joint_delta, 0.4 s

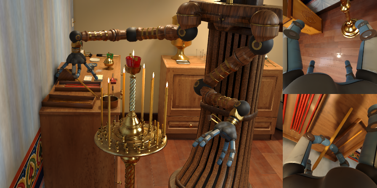R joints 91 79 -85 78 79 -92 -49, 510 -822 133, 1 1 -100, 82 57 1, 5, tips 0 -12 162, 136 0 165, 0 12 163, -136 0 166. L joints -88 48 136 138 12 -85 19, 520 251 -7, 69 -13 -71, -17 -99 2, 195, tips 0 110 179, 110 0 179, 0 -110 179, -110 0 179. Torso joints 362. Camera 1906 985 852, -71 -62 -34, -67 74 4

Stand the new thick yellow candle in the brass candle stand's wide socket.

R510508496521510498512497t500502499i500500500m500498498 Li500500500r500500500
